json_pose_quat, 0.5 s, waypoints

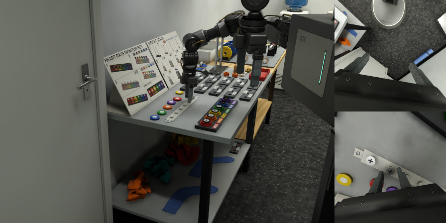R 388 -667 33, -1 0 -100, -17 99 0, 37. L 371 110 385, 0 0 -100, 0 100 0, 110. Base. Camera 696 990 656, -11 -92 -39, -99 11 2
{"right": {"position": [0.388, -0.667, 0.033], "rotation": [0.003, 0.086, -0.996, -0.001], "gripper": 0.037}, "left": {"position": [0.371, 0.110, 0.385], "rotation": [0.000, 0.001, -1.000, 0.000], "gripper": 0.110}, "base": [0.000, 0.000, 0.000]}

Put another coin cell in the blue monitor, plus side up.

{"right": {"position": [0.388, -0.666, 0.026], "rotation": [0.001, 0.087, -0.996, 0.000]}}
